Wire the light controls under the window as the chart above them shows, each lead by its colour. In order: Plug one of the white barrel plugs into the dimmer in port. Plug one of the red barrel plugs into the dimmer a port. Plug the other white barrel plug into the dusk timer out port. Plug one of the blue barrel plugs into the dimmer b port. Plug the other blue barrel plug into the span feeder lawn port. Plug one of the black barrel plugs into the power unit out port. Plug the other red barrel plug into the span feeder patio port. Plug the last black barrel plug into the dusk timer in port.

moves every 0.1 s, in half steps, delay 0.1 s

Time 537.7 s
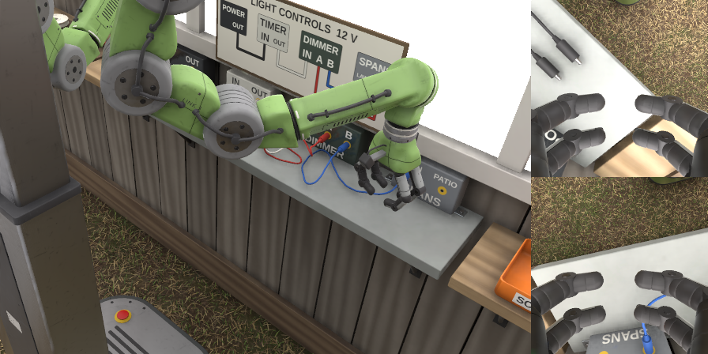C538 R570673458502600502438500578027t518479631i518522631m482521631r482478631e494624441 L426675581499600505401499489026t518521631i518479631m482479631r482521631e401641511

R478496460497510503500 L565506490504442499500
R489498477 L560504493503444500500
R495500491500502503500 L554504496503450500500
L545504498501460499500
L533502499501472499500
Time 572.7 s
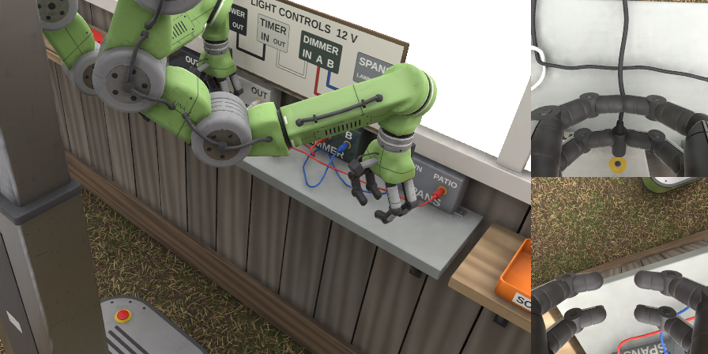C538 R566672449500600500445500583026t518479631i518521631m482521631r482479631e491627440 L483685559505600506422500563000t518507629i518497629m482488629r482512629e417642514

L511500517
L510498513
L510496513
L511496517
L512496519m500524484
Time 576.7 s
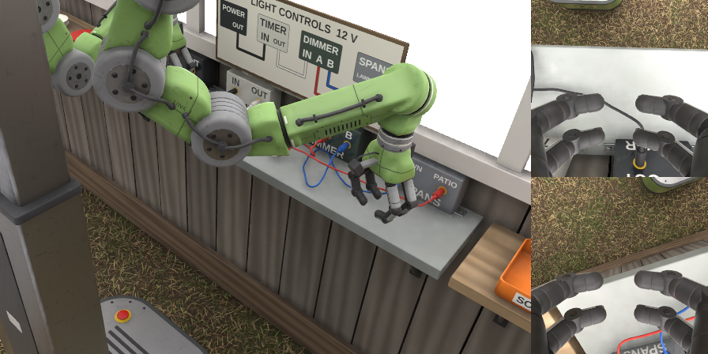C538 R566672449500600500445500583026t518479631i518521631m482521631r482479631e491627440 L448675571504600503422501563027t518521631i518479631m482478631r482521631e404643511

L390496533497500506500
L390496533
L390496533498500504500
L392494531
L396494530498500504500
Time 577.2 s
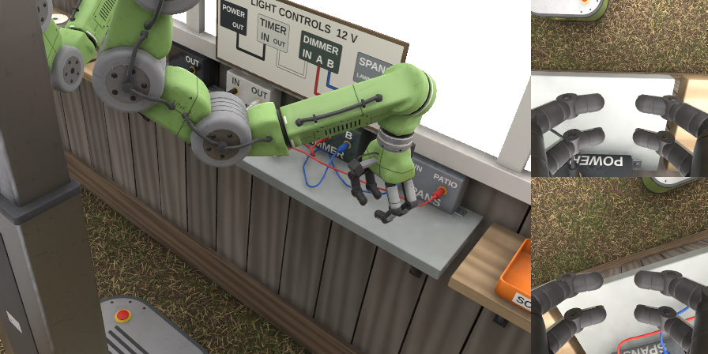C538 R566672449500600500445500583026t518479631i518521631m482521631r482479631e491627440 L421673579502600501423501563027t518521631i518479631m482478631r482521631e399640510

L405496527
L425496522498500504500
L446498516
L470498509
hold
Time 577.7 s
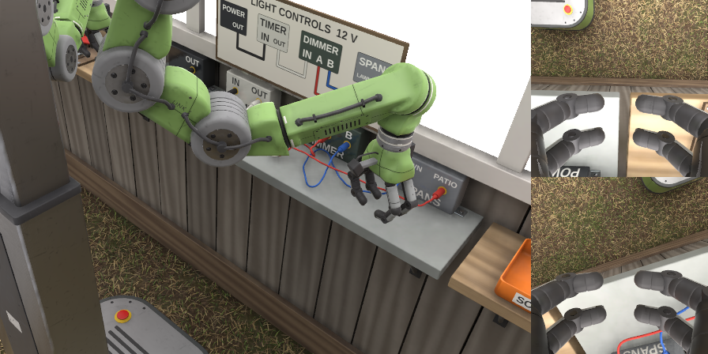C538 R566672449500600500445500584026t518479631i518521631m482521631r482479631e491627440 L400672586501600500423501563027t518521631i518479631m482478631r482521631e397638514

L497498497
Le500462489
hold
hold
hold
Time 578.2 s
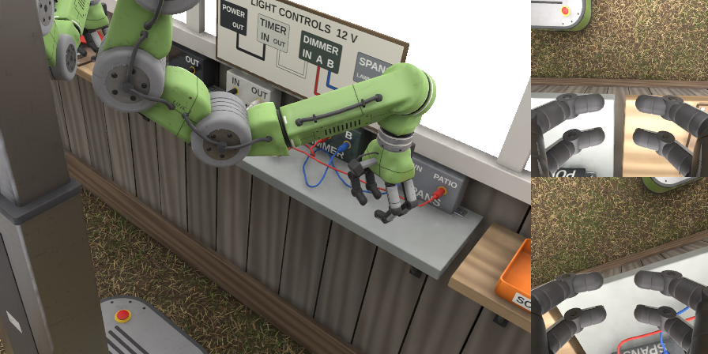C538 R566672449500600500445500583026t518479631i518521631m482521631r482479631e491627440 L399672586500600500423500563027t518521631i518479631m482478631r482521631e397638514

hold
hold
hold
hold
hold
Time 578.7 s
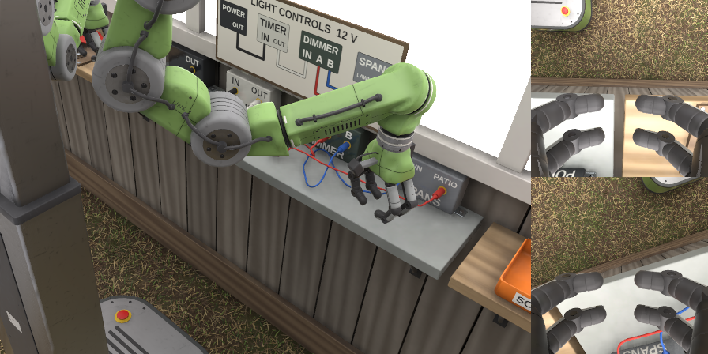C538 R566672449500600500445500583026t518479631i518521631m482521631r482479631e491627440 L399672586500600500423500563027t518521631i518479631m482478631r482521631e397638514

hold
hold
hold
hold
hold
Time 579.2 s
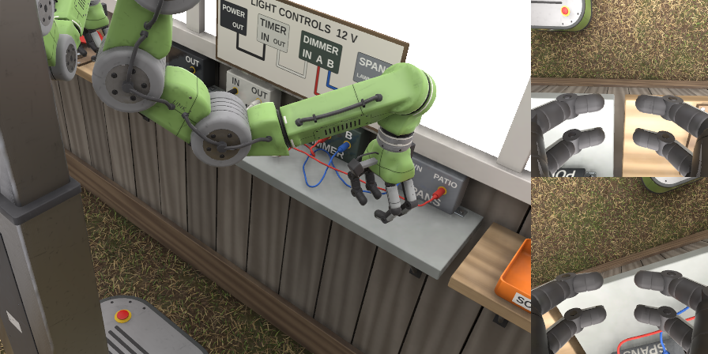C538 R566672449500600500445500583026t518479631i518521631m482521631r482479631e491627440 L399672586500600500423500563027t518521631i518479631m482478631r482521631e397638514

done
